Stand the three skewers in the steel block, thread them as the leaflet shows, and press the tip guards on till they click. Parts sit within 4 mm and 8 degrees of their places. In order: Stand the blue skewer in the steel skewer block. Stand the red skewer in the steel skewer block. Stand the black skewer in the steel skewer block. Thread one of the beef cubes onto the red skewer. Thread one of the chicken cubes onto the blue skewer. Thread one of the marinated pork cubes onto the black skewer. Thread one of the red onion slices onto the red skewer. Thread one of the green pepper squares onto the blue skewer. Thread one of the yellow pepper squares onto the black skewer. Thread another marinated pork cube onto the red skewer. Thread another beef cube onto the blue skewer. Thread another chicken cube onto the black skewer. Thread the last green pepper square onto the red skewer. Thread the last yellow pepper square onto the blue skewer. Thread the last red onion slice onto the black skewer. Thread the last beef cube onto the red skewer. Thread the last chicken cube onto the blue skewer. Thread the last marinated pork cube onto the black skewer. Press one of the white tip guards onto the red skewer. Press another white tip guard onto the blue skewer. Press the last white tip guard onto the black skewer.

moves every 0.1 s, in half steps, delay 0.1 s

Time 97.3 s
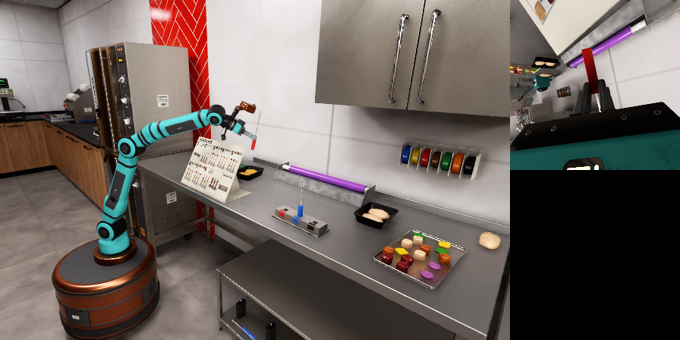C518 R503574607584550520477500597015

R544520326505462477500
R541542335507460480500
R537574348506460482500
R533600363508458485500
R526628385506458489500
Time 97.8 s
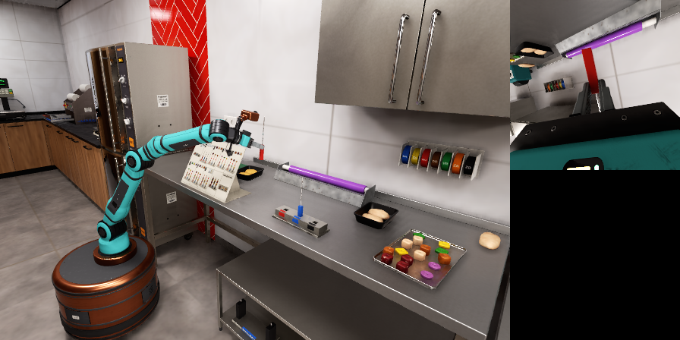C518 R511583576582538542454501589015

R520644406506460492500
R513650427503464495500
R508642447503470498500
R503616465502478499500
R501584478500484500500
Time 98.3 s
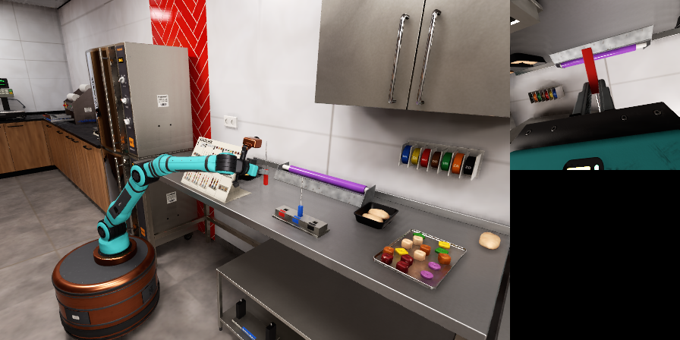C518 R514607562573534559437501578015

R499548489
hold
hold
hold
hold
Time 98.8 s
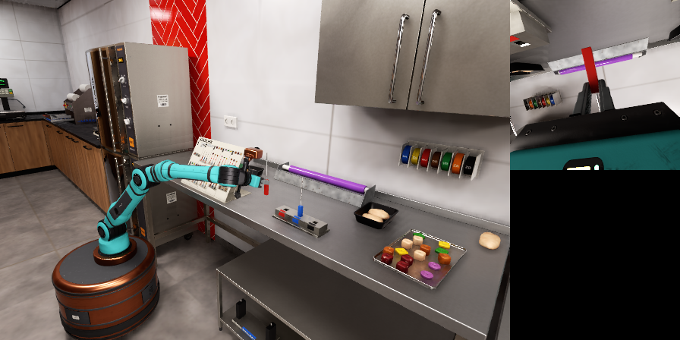C518 R515616560570534563433501574015

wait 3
R496494502
hold
hold
B501496500
B503485500
B507470500
B511456500
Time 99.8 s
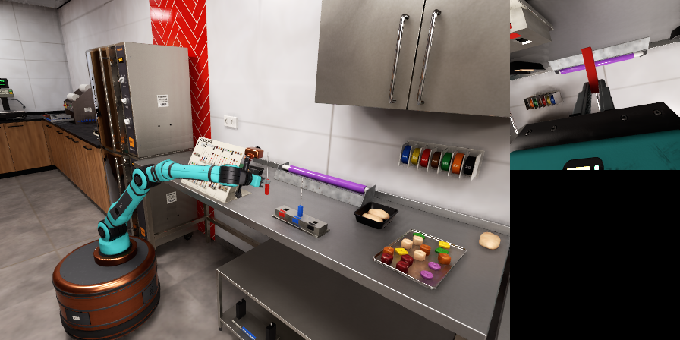C518 R518615557570534563433501574015

R499500498501498502500 B513449500
R496496502 B512448500
B511454500
B508466500
B504483500
